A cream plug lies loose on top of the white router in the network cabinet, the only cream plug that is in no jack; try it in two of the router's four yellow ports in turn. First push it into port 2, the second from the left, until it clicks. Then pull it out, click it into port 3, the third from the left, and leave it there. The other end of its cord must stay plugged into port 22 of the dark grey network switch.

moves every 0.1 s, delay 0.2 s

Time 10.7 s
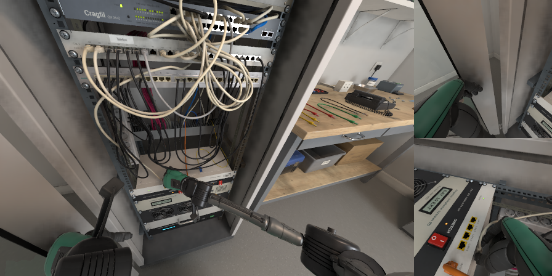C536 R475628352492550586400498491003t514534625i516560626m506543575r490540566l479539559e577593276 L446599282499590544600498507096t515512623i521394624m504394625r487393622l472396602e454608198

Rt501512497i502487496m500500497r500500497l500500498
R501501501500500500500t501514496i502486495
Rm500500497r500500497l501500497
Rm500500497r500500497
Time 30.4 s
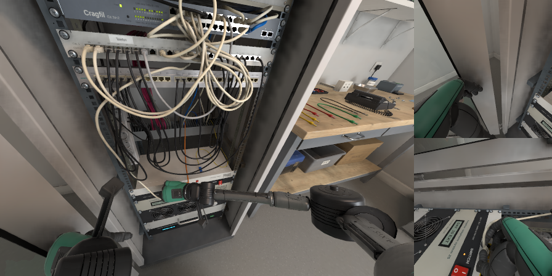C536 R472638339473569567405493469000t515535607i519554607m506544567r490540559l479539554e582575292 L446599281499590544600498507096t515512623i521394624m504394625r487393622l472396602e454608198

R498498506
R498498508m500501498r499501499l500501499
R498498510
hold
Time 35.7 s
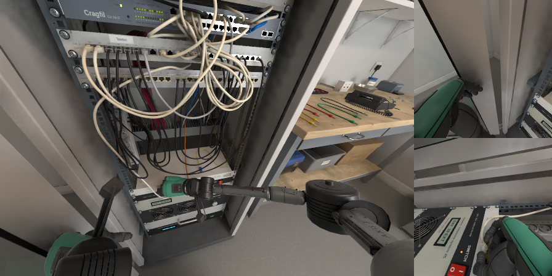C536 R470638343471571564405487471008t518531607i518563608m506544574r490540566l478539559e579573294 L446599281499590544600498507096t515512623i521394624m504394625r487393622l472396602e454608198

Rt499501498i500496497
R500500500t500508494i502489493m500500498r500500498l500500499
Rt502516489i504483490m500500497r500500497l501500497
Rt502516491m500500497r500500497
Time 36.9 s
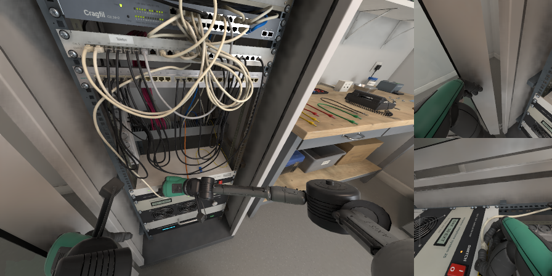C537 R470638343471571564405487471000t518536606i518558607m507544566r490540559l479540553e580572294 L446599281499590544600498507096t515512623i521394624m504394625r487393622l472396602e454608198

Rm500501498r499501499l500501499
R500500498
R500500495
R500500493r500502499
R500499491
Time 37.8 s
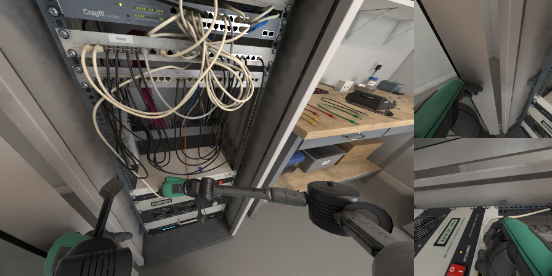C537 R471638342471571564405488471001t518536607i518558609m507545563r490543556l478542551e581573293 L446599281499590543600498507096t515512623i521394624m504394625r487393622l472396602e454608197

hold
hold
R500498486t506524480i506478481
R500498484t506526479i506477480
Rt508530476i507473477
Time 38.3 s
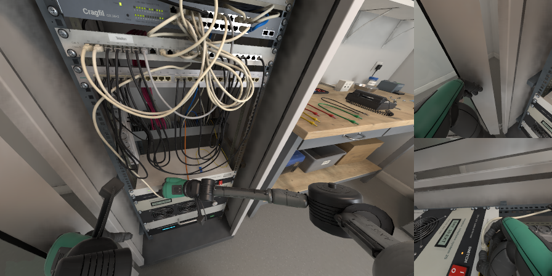C537 R471638341472571564405488472001t515535608i518557609m507545563r490543556l478542551e581574292 L446599281499590543600498507096t515512623i521394624m504394625r487393622l472396602e455608197

hold
Rt510531475i507474479
hold
R499497487
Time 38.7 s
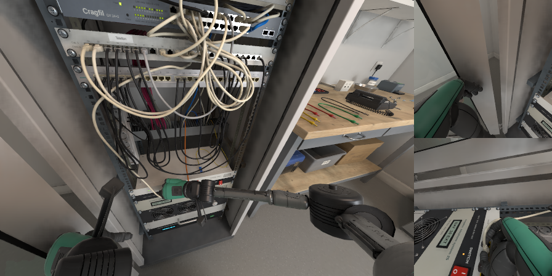C537 R471638340472571564405488472000t512536609i519555608m507545563r490543556l478542551e581574292 L446599281499590543600498507096t515512623i521394624m504394625r487393622l472396602e455608197

R499498486
R499498485t511532473i507474477
R499498485
Rt510527480i505482484
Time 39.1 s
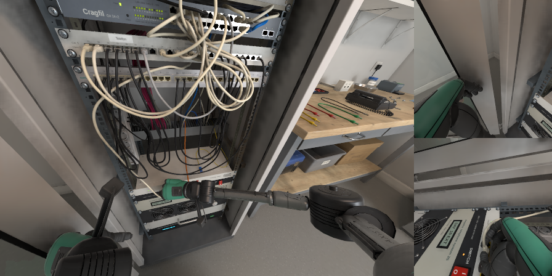C537 R472639339472572564405488472000t512537609i519550607m507545563r490543556l478542551e582575290 L446599281499590543600498507096t515512623i521394624m504394625r487393622l472396602e454608197

R495492494i503487489
Ri502490494
Rt510526480
R494493494t510526479i502489491
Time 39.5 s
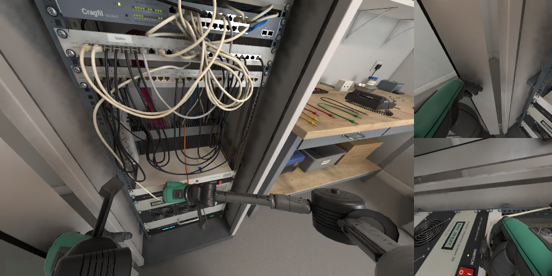C537 R472640338472572564405488472000t512543605i522538600m507545563r490543556l478542551e583576290 L446599281499590543600498507096t515512623i521394624m504394625r487393622l472396602e454608198

R495494495i503489490
R497496497
R499498499t509520484i502495495m500500502r500499502l500499501
R500499500t507504496i499509503m500497504r500497503l501499504
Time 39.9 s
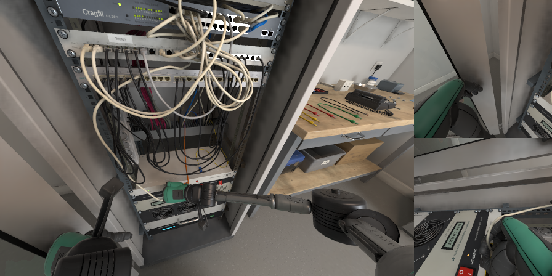C537 R473640338472572564405488472000t512544606i522538600m507545563r490543556l478542551e583576290 L446599281499590543600498507096t515512623i521394624m504394625r487393622l472396602e454608198

R500499500t505490501i496522507m500499509r500498508l500499505
Rt505485503i496525509m500500506r500499505l501498507
Rt505485503i495527510m500500504
Rt505493500i496522506m499500502r500500502
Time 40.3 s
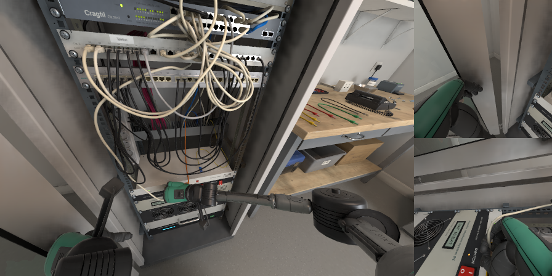C537 R473641338472572564405487472000t512544604i521542599m507543568r490541560l478541554e583576291 L446599281499590543600498507096t515512623i521394624m504394625r487393622l472396602e454608198

Ri498513502m499500502r500500502
Rm500501503r500500502
R498498498i499504501m500500502r500500502
R497496501i500501500
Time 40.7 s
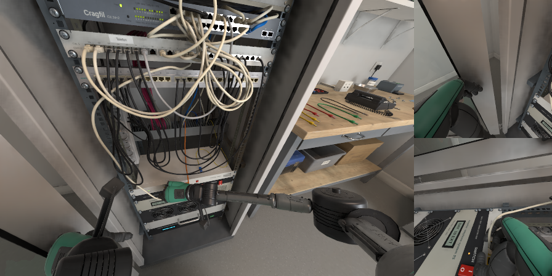C537 R473640339472571564405488472011t518530607i517570609m506543572r490540564l479539559e583575291 L446599281499590543600498507096t515512623i521394624m504394625r487393622l472396602e454608198

R495494504i500498500
R493493506i500497499
R494494508i501496499
R496496505i501496499
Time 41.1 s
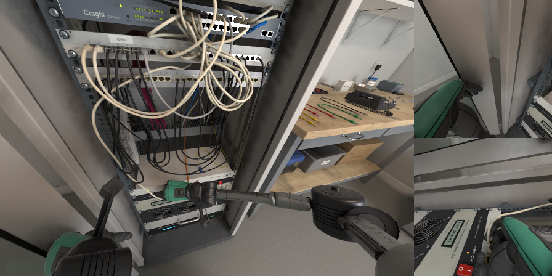C537 R473640340471571564405487471012t518530606i517571609m506543574r490540566l479539559e582574292 L446599281499590544600498507096t515512623i521394624m504394625r487393622l472396602e454608198

Ri501496499
Ri500496499
hold
hold
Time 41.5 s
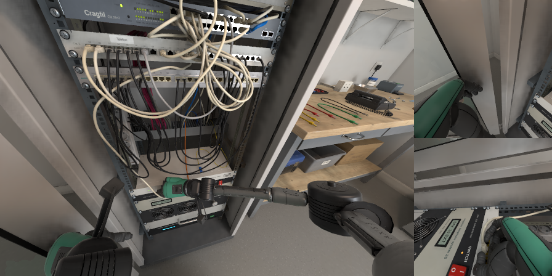C537 R471638342471571564405487471009t518530606i518566608m506543574r490540566l479539559e581573294 L446599281499590544600498507096t515512623i521394624m504394625r487393622l472396602e454608198

hold
hold
R501500501
hold
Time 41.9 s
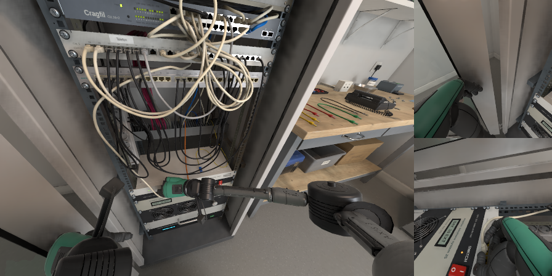C537 R471638342471571564405487471008t518530606i518564608m506543574r490540566l479539559e581573294 L446599281499590544600498507096t515512623i521394624m504394625r487393622l472396602e454608198

hold
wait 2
R499499501
R498499501
R498499502
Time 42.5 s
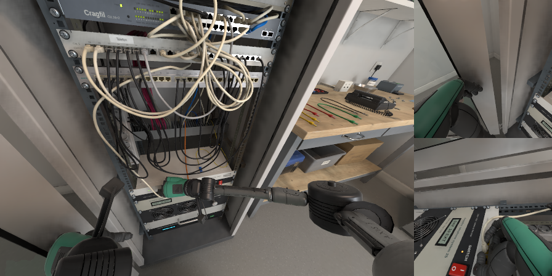C536 R471638342471571564405488471008t518530606i518564608m506543574r490540566l479539559e581573294 L446599281499590544600498507096t515512623i521394624m504394625r487393622l472396602e454608198

R499500503
hold
R499500502
R499500503t499500500
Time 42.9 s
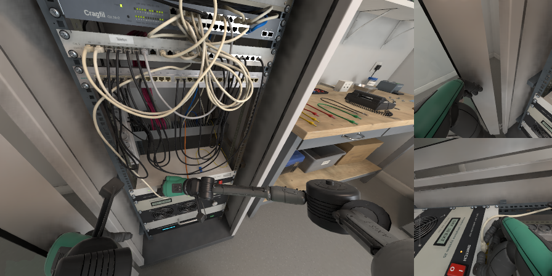C536 R470638343471571564405487471008t518530606i518564608m506543574r490540566l479539559e580572294 L446599281499590544600498507096t515512623i521394624m504394625r487393622l472396602e454608198

R500500500
Rt498500501
hold
R500499500
hold
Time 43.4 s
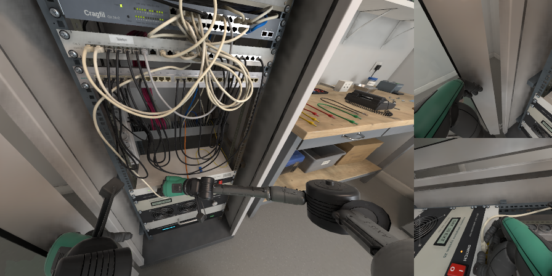C536 R470638343471571564405487471008t518531606i518564608m506543574r490540566l479539559e580573294 L446599281499590544600498507096t515512623i521394624m504394625r487393622l472396602e454608198

Rt498499500
Rt499502500i500498500
Rt499504500i500495500
Ri501495500
Ri501495500
R500500500t499502500i500497500
Rt501509495i502489494m500500499r500500499l500500499
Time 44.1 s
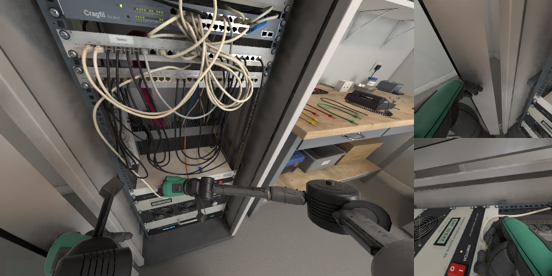C536 R470638343471571564405487471003t518534606i518559608m506543574r490540566l479539559e580573294 L446599281499590544600498507096t515512623i521394624m504394625r487393622l472396602e454608198

R500500500t503521486i505480485m500500497r500500497l500500498
Rt503523484i505478482m500500497l501500497
Rt502519488i504481487m500500497r500500497l501501497
Rt502516490i504483489m500500497r500500497
R500499500500502500500t501512493i502486492m500500497r500500497l500500498
R500499501500504500500t501507496i502491495m500500497r500500497l500500498
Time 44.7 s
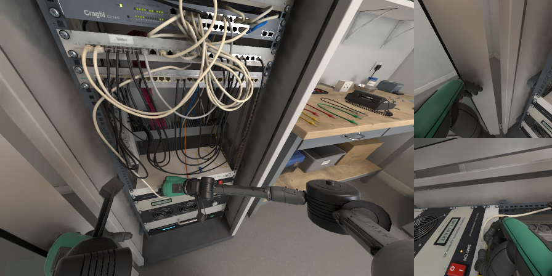C536 R471638343471571564405488471000t518536606i519558608m506543570r490540562l479540556e580573294 L446599281499590544600498507096t515512623i521394624m504394625r487393622l472396602e454608198

R500500502t500504498i500494497m500500497l500500498
R500500503i498494497m500500497r500501497l500501498
Rm500500497l500501498
Rl500501498
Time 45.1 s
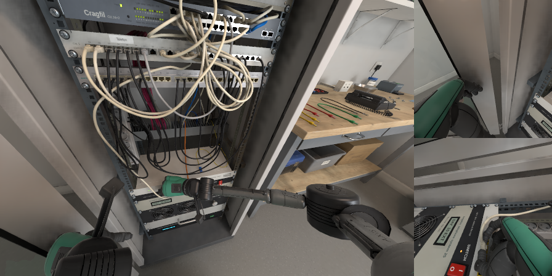C536 R470638343473571565404487475001t518535606i520557608m506543567r490540559l479540554e580575293 L446599281499590544600498507096t515512623i521394624m504394625r487393622l472396602e454608198

Rm500501498r499501499
hold
Rt502509496i502492496m500501500r500502500
Rt503518489i504483489m500500502r500501501l500500501
Rt505528480i506475480
Rt504530478i506473477m500501500r500500499
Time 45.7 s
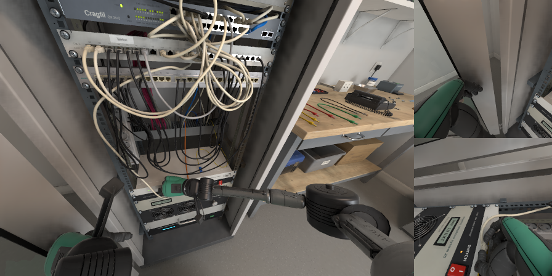C536 R470638343473571565404488474001t518535606i519557607m506544564r490543557l478541551e580575293 L446599281499590544600498507096t515512623i521394624m504394625r487393622l472396602e454608198

Rt505530478l500501499
Ri507472477
Ri507472476m500500499
hold
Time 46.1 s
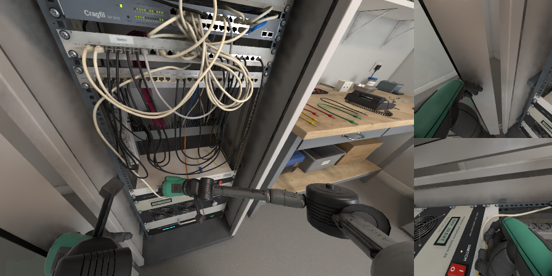C536 R470638343473571565404487474000t518537605i519558608m506545564r490543556l478542551e580575293 L446599281499590544600498507096t515512623i521394624m504394625r487393622l472396602e454608198

hold
R500499500500500499500
R500499497500498499500
R500499494500497500500
R499499492
R499499492499499500500
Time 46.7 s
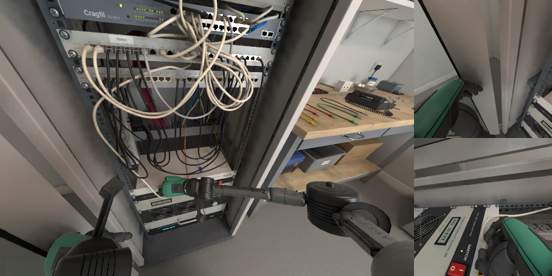C537 R471638343472571564405488472000t518537606i518559608m506545563r490543556l478542551e580572294 L446599281499590543600498507096t515512623i521394624m504394625r487393622l472396602e454608198

Ri508471474
L500499499
hold
R499500492
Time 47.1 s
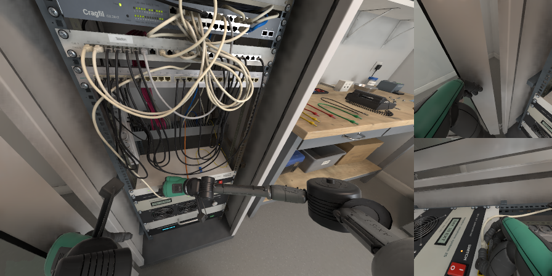C537 R471638342471572564405488470000t518538606i518559608m506545563r490543556l478542551e580571295 L446599281499590543600498507096t515512623i521394624m504394625r487393622l472396602e454608198

R499500490500499501500
R500500489500498501500
R500500487499498501500
R500500486499498501500
Rt505529475i508469473
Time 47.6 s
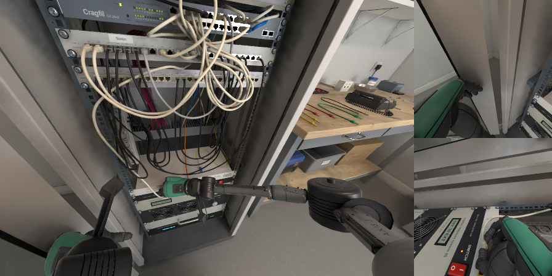C537 R471638342470571564406488469000t518538606i518559609m506545563r490543556l478542551e580571294 L446599281499590543600498507096t515512623i521394624m504394625r487393622l472396602e454608198

hold
hold
hold
R500499487499499501500
R501499485499499502500
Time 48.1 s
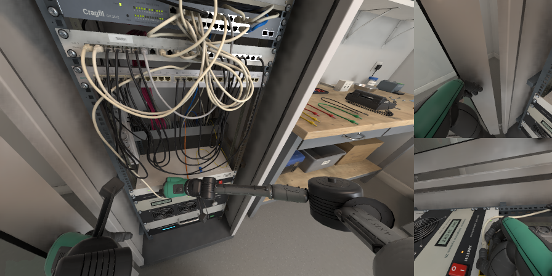C537 R471638342469571563406487468000t517538606i518559609m506545563r490543556l478542551e581571295 L446599281499590543600498507096t515512623i521394624m504394625r487393622l472396602e454608198

hold
hold
Rt507529474i509467471
hold
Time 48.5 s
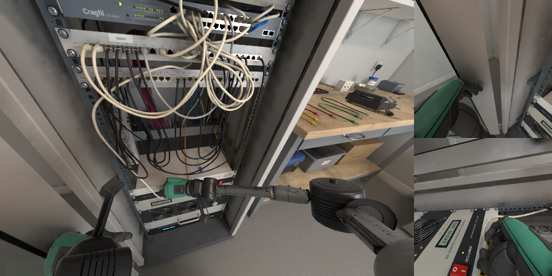C537 R472638341468571562406485468000t516539607i518559610m506545563r490543556l478542551e581571294 L446599281499590543600498507096t515512623i521394624m504394625r487393622l472396602e455608197

R499499490500499500500
Rt506527478
Rt504523484i508467473m500500499r500501499 L500500500
Rt503519488i507469477m500501498r500501498l500501498
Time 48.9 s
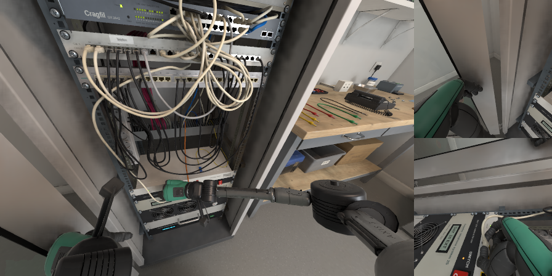C536 R471638338467571562407485467000t517542603i518562610m506545563r490543556l478542551e582572294 L446599282499590544600498507096t515512623i521394624m504394625r487393622l472396602e454608198

Rt502515491i506472481m500501497 L500500500
Rt502512494i505475485r499501498
Rt502511495i505477487m501500500r499500500l501500500
Rt502514493m500499502l501499501
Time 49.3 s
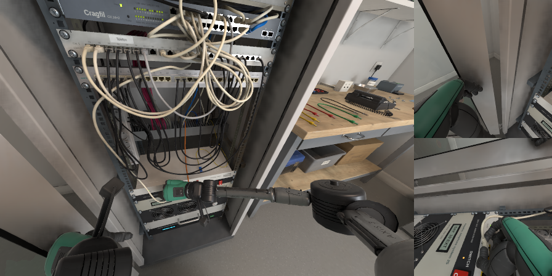C537 R471638338467571562407485467000t517540604i518560610m506546560r490544554l477543549e582572294 L446599282499590544600498507096t515512623i521394624m504394625r487393622l472396602e454608198

hold
Rt502517491i504481487r500500501
hold
Rt502515492i504483488l500500501
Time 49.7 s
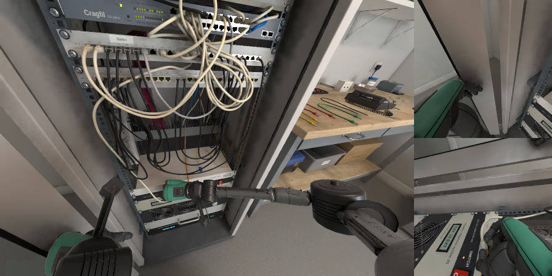C537 R471638339467571562407485467000t517537606i518557610m506545562r489543555l478542550e582572294 L446599282499590544600498507096t515512623i521394624m504394625r487393622l472396602e454608198

Rt502513493i503484489
Rt502513494i503484490
Rt502512494i503485490
hold
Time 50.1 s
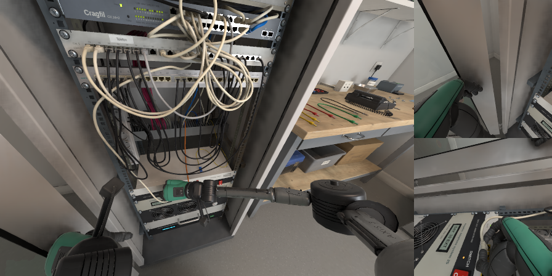C537 R471638339467571562407485467000t516537606i518558610m506545562r490543556l478542551e582572294 L446599282499590544600498507096t515512623i521394624m504394625r487393622l472396602e454608198

Rl501500500
Ri502486491
hold
hold
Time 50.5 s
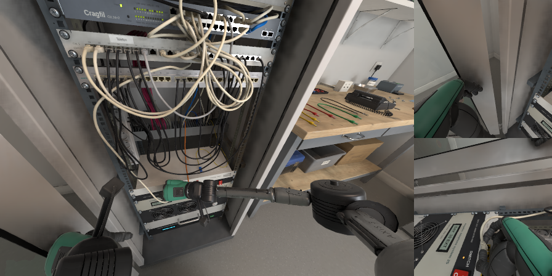C537 R471638339467571562407485467000t516536607i519557610m506545562r490543556l478542551e582572294 L446599282499590544600498507096t515512623i521394624m504394625r487393622l472396602e454608198

R500499498t503512494
hold
hold
hold
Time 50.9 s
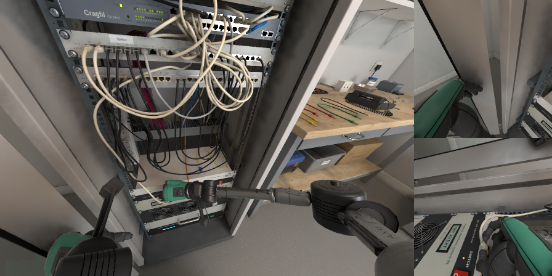C537 R471638338467571562407485467000t516536607i521557610m506545562r490543556l478542551e582572294 L446599281499590544600498507096t515512623i521394624m504394625r487393622l472396602e454608198

R504500500504504502500
R509501501509508503500
R514502501510509502500t503513494i501485491
R513500502510508502500t503515492i501484489
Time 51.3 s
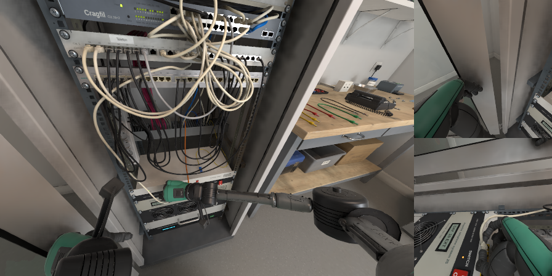C537 R472638338468568566406485470000t517536607i521557610m506545562r490543556l478542551e583575291 L446599281499590544600498507096t515512623i521394624m504394625r487393622l472396602e455608198

R508500501506505501500t504517491i503482488
R503501500t503519488i505480486
R500500500501501501500t502518489i504481487
R500500500t502514493i503485491r500500499
